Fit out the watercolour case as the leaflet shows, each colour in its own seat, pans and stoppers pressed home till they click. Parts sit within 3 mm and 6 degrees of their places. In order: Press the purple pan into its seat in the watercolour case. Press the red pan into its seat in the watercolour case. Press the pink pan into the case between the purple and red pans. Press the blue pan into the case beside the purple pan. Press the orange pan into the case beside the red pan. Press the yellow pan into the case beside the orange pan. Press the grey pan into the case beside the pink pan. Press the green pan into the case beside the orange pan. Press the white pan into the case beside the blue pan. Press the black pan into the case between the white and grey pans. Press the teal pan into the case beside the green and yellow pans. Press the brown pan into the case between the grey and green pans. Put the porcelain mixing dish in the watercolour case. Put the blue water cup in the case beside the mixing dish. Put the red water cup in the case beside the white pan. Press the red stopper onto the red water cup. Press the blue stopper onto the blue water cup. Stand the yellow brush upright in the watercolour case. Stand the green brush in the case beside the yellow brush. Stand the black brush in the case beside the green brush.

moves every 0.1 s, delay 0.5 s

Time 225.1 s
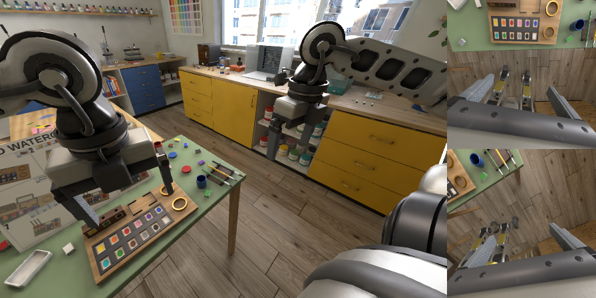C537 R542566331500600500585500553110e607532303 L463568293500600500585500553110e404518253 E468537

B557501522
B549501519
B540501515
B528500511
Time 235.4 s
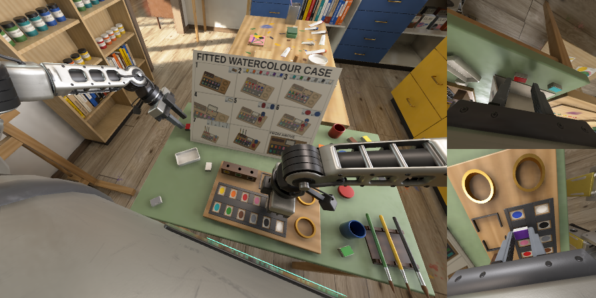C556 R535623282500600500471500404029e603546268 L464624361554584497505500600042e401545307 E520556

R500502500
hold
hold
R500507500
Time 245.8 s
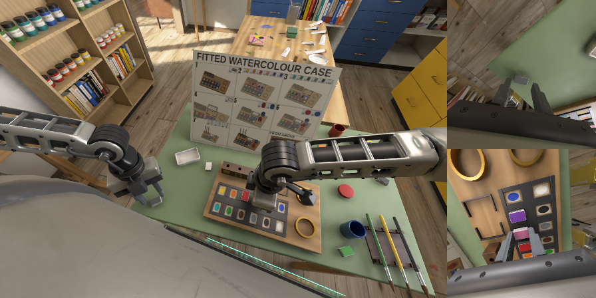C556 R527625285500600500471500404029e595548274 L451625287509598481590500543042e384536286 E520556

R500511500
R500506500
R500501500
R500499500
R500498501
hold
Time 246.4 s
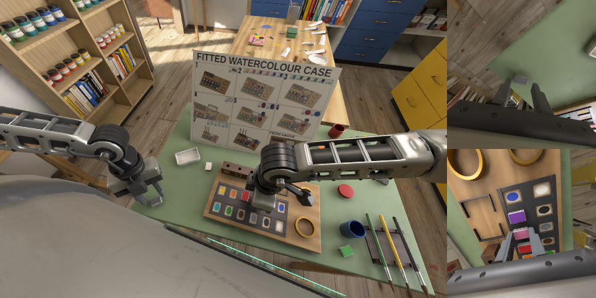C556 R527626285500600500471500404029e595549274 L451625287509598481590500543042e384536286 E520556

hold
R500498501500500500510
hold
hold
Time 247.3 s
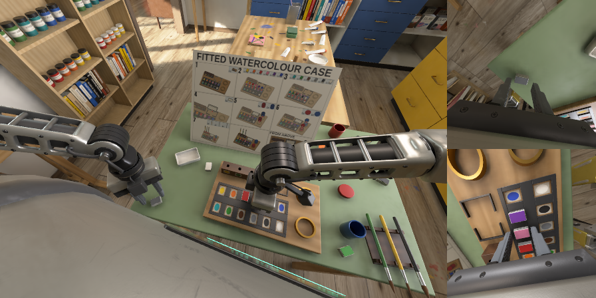C556 R527625286500600500471500404039e595549274 L451625287509598481590500543042e384536286 E520556

R508479502
R524478509500502500500
R540483515500504500503
R552492520500506500500e534483473
R557499521500508500500
R559503522500510500500
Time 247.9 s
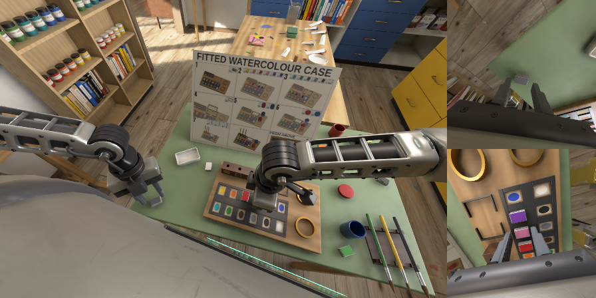C556 R527623285500600500471500404039e595547274 L451625287509598481590500543042e384536286 E520556

R559504522500511500500
R559504522500510499500
R558503522500510499500
R558503522500510500500
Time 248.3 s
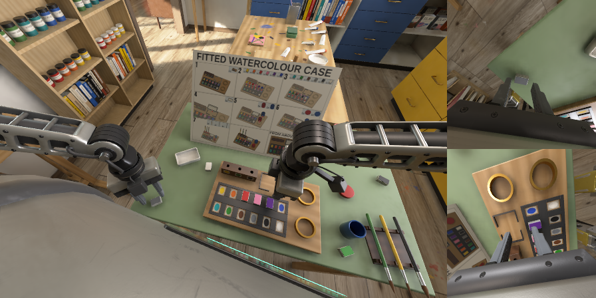C556 R542616291500600500466500406042e607540266 L451625287509598481590500543042e383536286 E520556

R559503521500510500500
R559504521500510500500
R558503522500510499500e500501500
R558503522500510499500e498500503
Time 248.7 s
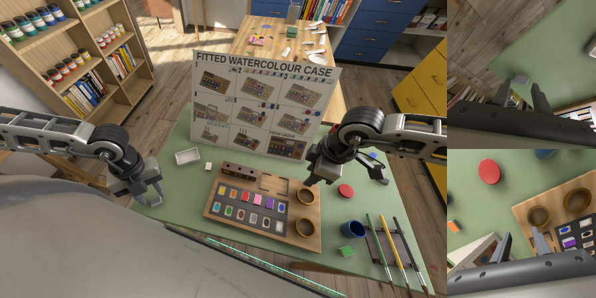C556 R568617300500600500452500412042e617538253 L451624287509598481590500543042e383536286 E520556

R558503522500510499500
R555504521501509500500
R551503519501508500500
R543505516500505499500
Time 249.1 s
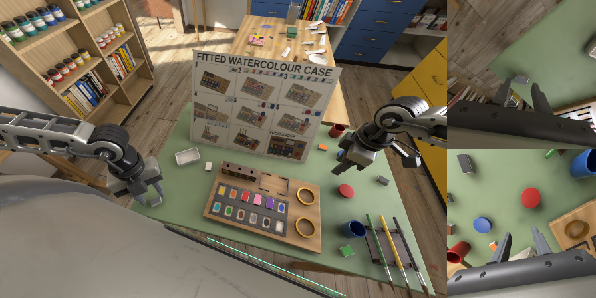C556 R593619309499600500440499420042e620538247 L451625287509598481590500543042e383536286 E520556

R534506514500502499500
R522509510
R512510505
R505508502
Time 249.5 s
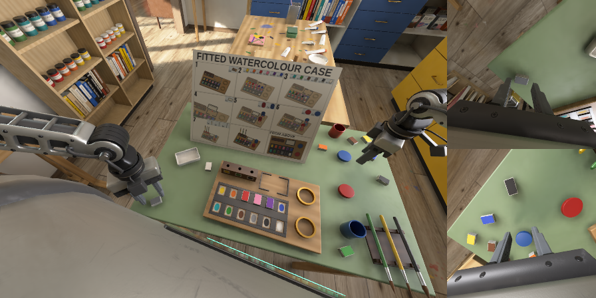C556 R618620318499600500429499430042e618540251 L451624287509598481590500543042e383536286 E520556

hold
R500502500
hold
hold
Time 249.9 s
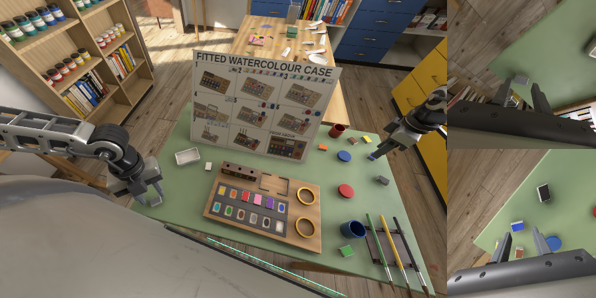C556 R633623324499600500425499433042e612545259 L451624287509598481590500543042e383536286 E520556

hold
hold
R500506500
R500512501500499500500
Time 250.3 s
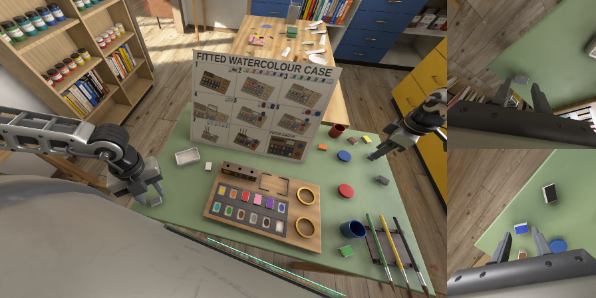C556 R634625324500600500426500433042e610546260 L451624287509598481590500543042e384536286 E520556

R499512501500498500500
R499507501
R500504500
R500502500500500500460
R500500500500500500460
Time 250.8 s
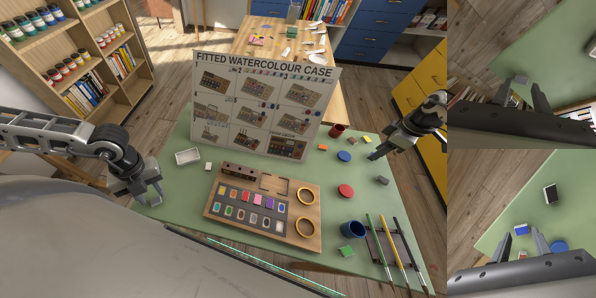C556 R634627324500600500425500433042e610547260 L451624287509598481590500543042e384536286 E520556

R500500500500500500460
hold
hold
hold
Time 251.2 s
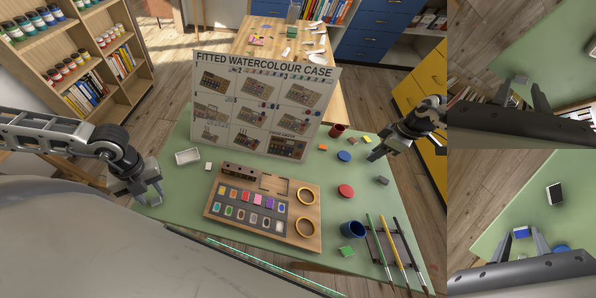C556 R634630324500600500427500432042e608549262 L451624287509598481590500543042e383536286 E520556

R500500500500500500490
R500500500500500500490
R500500500500500500490
hold
R499498500
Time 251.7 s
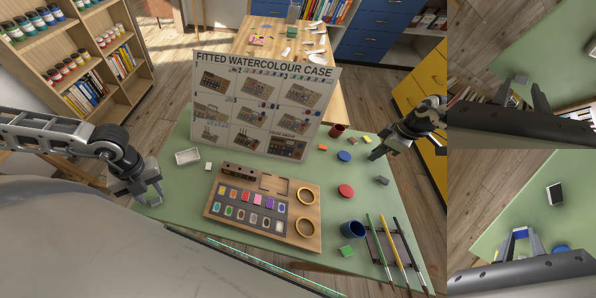C556 R634630324500600500427500432029e608550262 L451624287509598481590500543042e384536286 E520556

R494491498
R488484494
R476485487500498500500 L500500500
R465489482500496500500
R456492477500494500500
R449494474499491501500
R445496472499489501500
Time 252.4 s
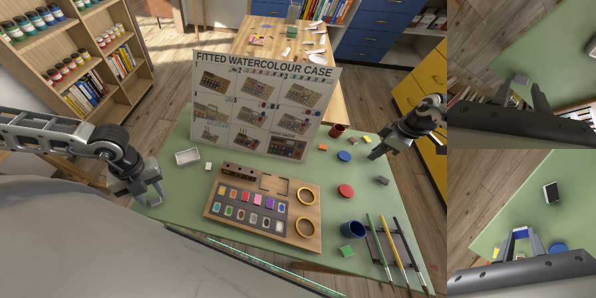C556 R632627324500600500427500432029e610548260 L451624287509598481590500543042e383536286 E520556

R444496472499489501500e506491490
R444496472499489501500
R445495472500489500500
R445496472500488500500
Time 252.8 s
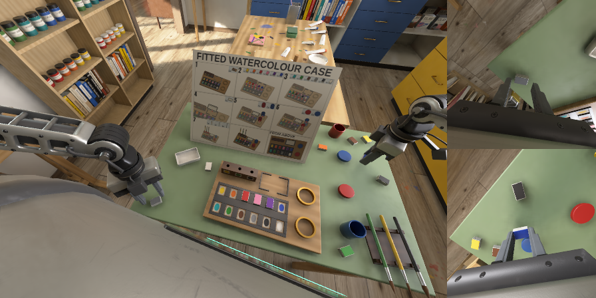C556 R616623316501600501431501427029e619541250 L451625287509598481590500543042e384536286 E520556

R444496473499488501500
R444496473499489501500
R445496472500489500500
R447496473500489500500e486503523
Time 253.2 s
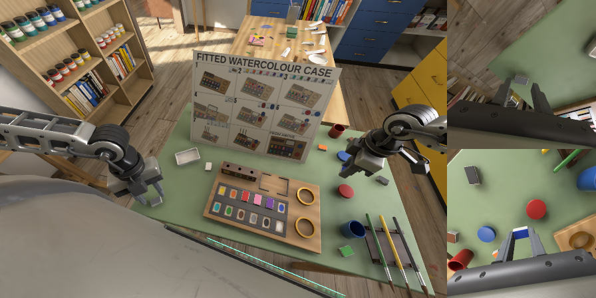C556 R593621304500600500444500417029e622538244 L451625287509598481590500543042e384536286 E520556

R450497475499491500500e483502527
R457500479499494500500
R464504482500497501500
R476508488
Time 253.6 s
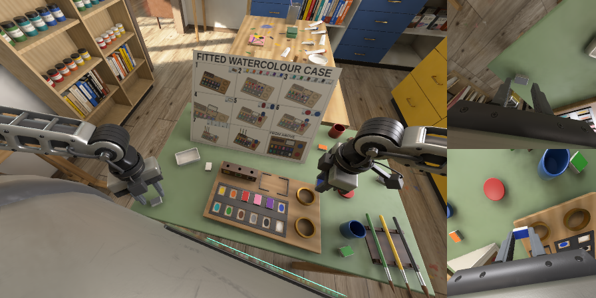C556 R569619293500600500459500409029e620538247 L451625287509598481590500543042e384536286 E520556

R488512493500499500500
R496511498
R499506500
R500502500
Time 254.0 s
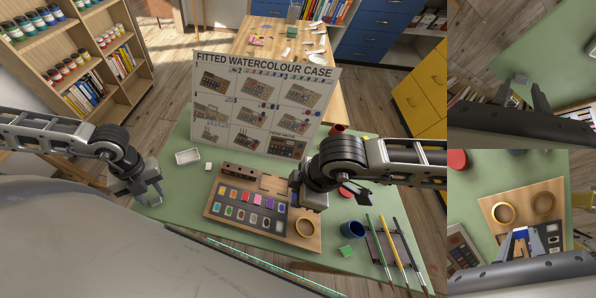C556 R549618283500600500470500405029e614540258 L451625287509598481590500543042e384536286 E520556

hold
hold
hold
hold
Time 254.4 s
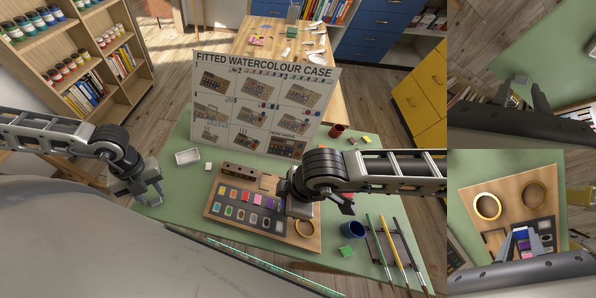C556 R544623280500600500471500404029e610544262 L451625287509598481590500543042e384536286 E520556

R500503501
R499506501
R499508500
R500508500
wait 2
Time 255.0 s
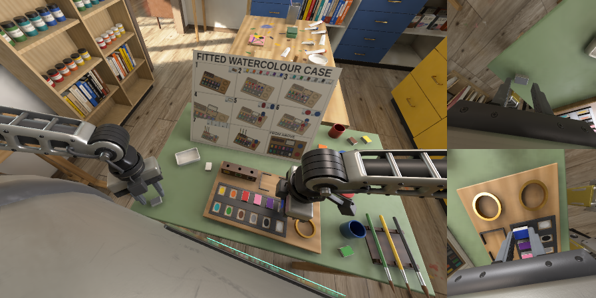C556 R544623280500600500471500404029e610545262 L451625287509598481590500543042e384536286 E520556

hold
R500507501
R500511501
R501506501
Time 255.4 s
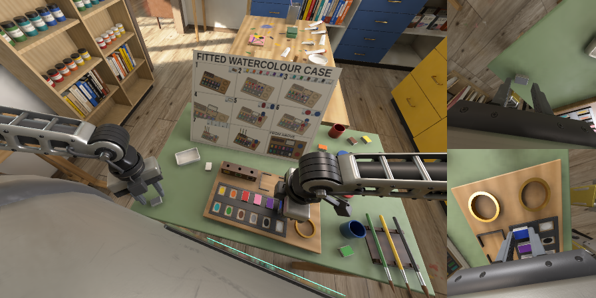C556 R544626280500600500471500404029e609547262 L451625287509598481590500543042e384536286 E520556

R501501501
R501499501
R501498501
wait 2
R500498501500500500510
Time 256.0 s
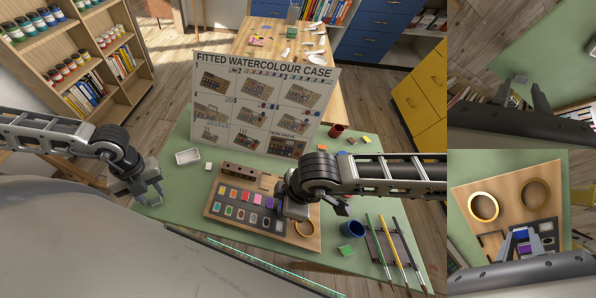C556 R544626280500600500471500404029e609547262 L451625287509598481590500543042e384536286 E520556

hold
hold
hold
hold
hold
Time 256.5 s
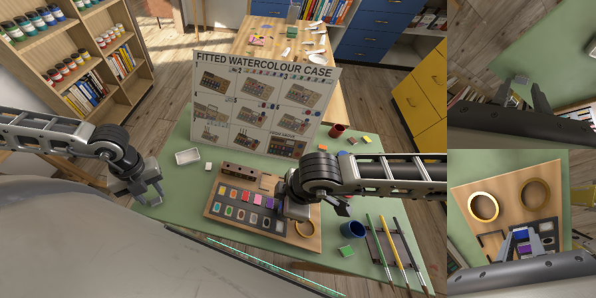C556 R544626280500600500471500404029e609547262 L451625287509598481590500543042e384536286 E520556

R501498500
R502489502
R506479506
R518478519501500503500
R530484532502500505493
R538494541502500508500
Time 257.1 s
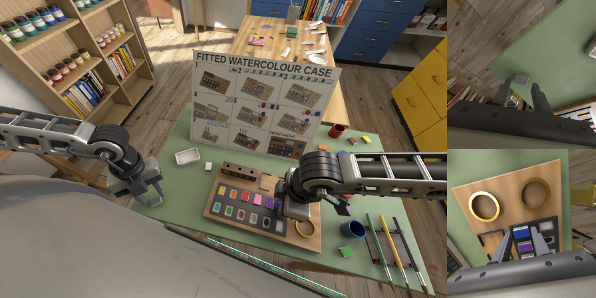C556 R544625280500600500471500404039e609546262 L451625287509598481590500543042e384536286 E520556

R541501544502500510500e515495478
R543504545503500510500e510498484
R543504546504500510500
R542504546504500511500
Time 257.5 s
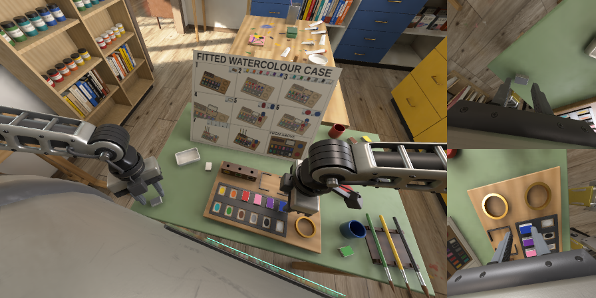C556 R547618284498600500471500404039e613542259 L451625287509598481590500543042e384536286 E520556

R542504545504499511500
R540504543503499509500
R537504540503500508500
R531505534503500506500
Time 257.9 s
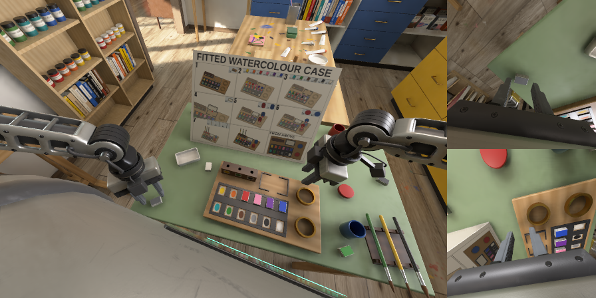C556 R564618302485599504471499404032e619539250 L451625287509598481590500543042e384536286 E520556

R526507527502499503500
R517509518
R509511509500500500500
R504508504
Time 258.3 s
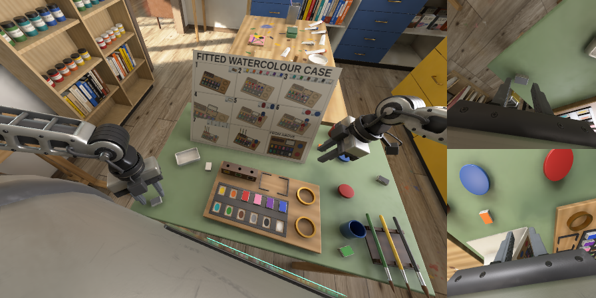C556 R582619321470595508471499404032e618544251 L451625287509598481590500543042e384536286 E520556

R501504501
R500502500
hold
hold
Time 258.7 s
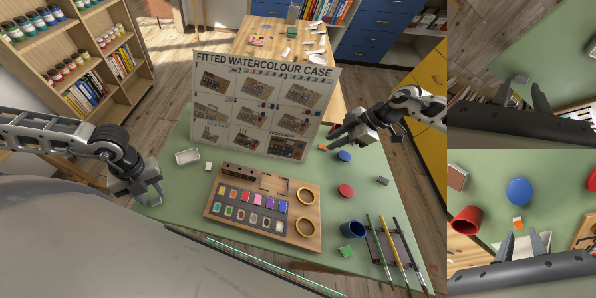C556 R594622333464593511472500404032e611549258 L451625287509598481590500543042e384536286 E520556

hold
hold
R498506500500502500500
R496512500500504500500
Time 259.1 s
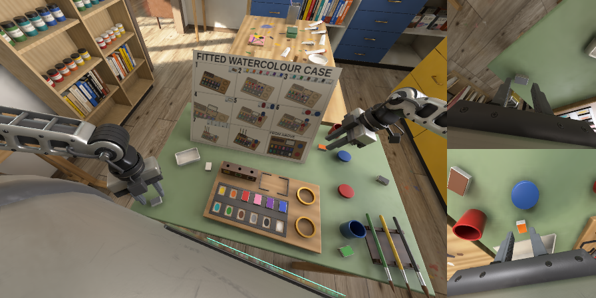C556 R595624334464593511472500404032e610550260 L451625287509598481590500543042e384536286 E520556

R495513500
R496508501
R498504501
R500502500500500500468
hold
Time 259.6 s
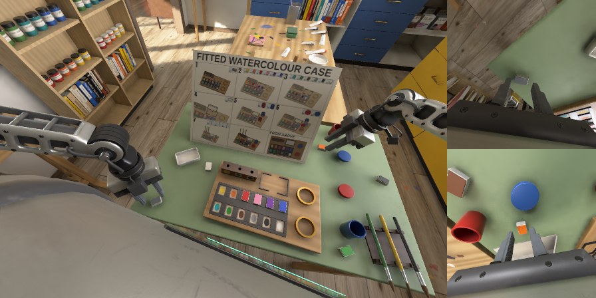C556 R594626334464593511470500405032e610550260 L451625287509598481590500543042e384536286 E520556

hold
hold
hold
hold
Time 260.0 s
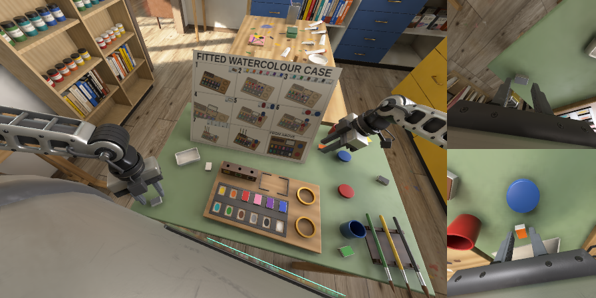C556 R593629334464593512468500405032e609552260 L451625287509598481590500543042e384536286 E520556

R500498500
R499489498
R495479494
R485476482500495500500
R476479470500489500500
R469487460500481500500e516488481
R465494454499474500500e511491486
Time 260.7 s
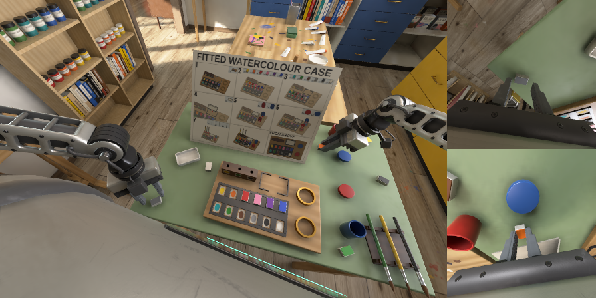C556 R593629334464593512468500405018e609552260 L451625287509598481590500543042e384536286 E520556

R463498452499470500500
R463499451499468501500
R461498453499468501500
R458499457499468500500
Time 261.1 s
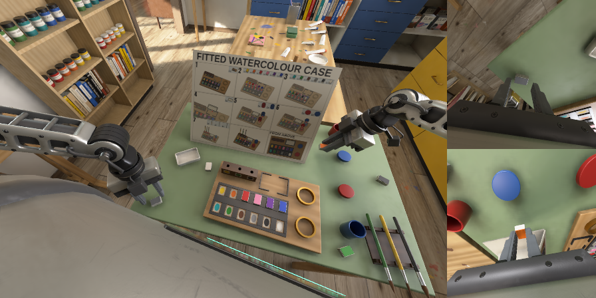C556 R587620327464593510475501403018e615547253 L451625287509598481590500543042e384536286 E520556

R452499466500469500500
R447498476500469500500
R445498486499469500500e471502540
R444498494499469500500e462502545
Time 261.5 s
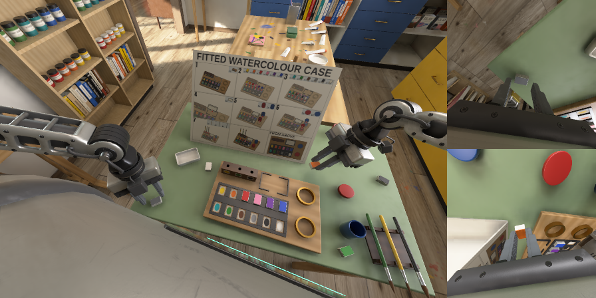C556 R572618307463593494516500401018e619544248 L451625287509598481590500543042e384536286 E520556

R445498497500470500500e455505544
R447499498500471501500e452505539
R452499499500476501500
R458500500500482500500
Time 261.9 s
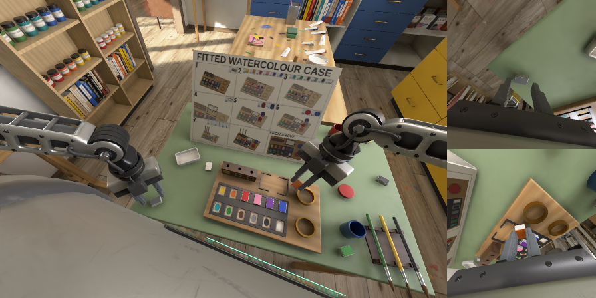C556 R552617292470593478559500419018e615546254 L451625287509598481590500543042e384536286 E520556

R463504500500489500500
R468508500500495500500
R480511500
R491512500
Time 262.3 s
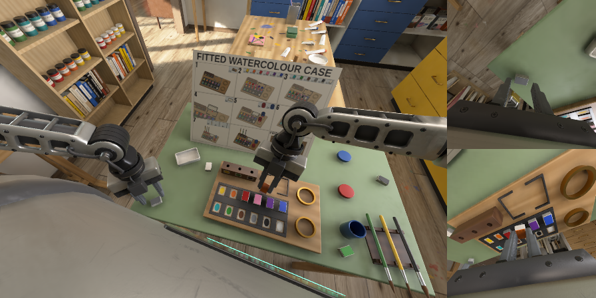C556 R528617291483593467588500453018e597547272 L451625287509598481590500543042e384536286 E520556

R497509500501500501500
R499504500
R500501500
hold
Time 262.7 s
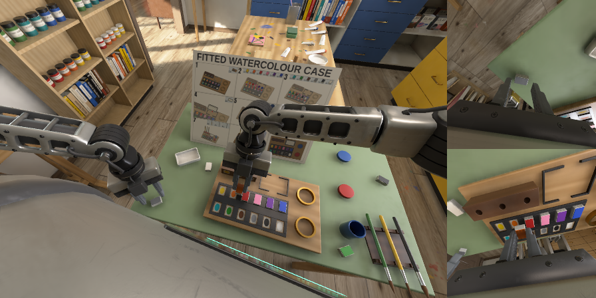C556 R512619291489592463596499471018e581550281 L451625287509598481590500543042e384536286 E520556

hold
hold
hold
R501503500
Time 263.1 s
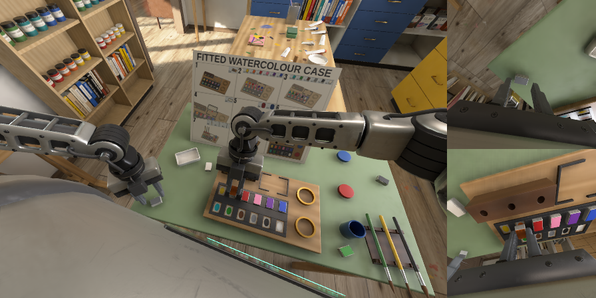C556 R509622291489593464596500471018e578552281 L451625287509598481590500543042e384536286 E520556

R501506499
R501508499
R500507500
R500505500
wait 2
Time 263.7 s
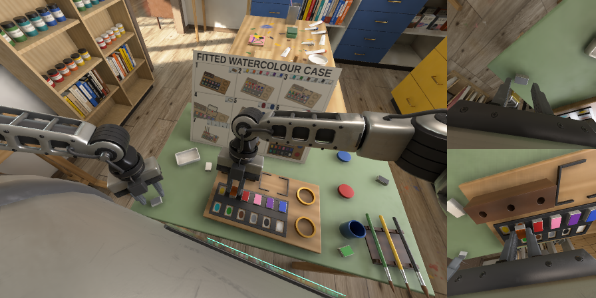C556 R510623291489593464596500471018e579552281 L451625287509598481590500543042e384536286 E520556

R500507499
R500510498
R500506499
R501501500
R501499500
R501498500
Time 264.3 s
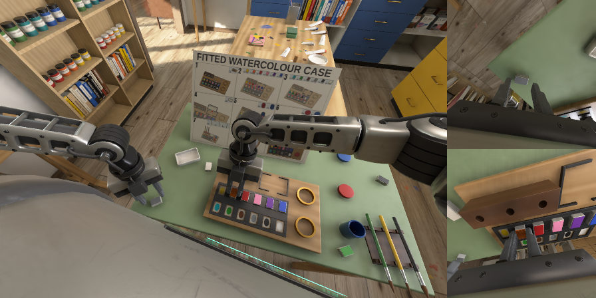C556 R509625290489593464596500471018e578553281 L451625287509598481590500543042e384536286 E520556

hold
hold
R501498500500500500510
R501498500500500500508
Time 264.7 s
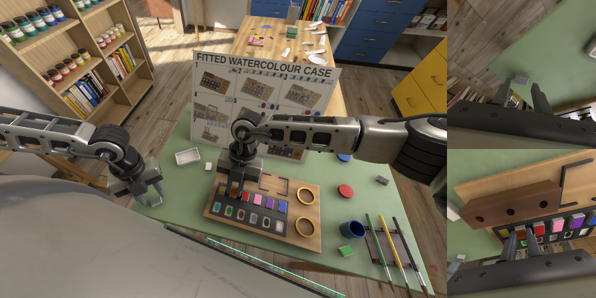C556 R509625290489593464596500471018e578554281 L451625287509598481590500543042e384536286 E520556

hold
hold
hold
hold
R501494500
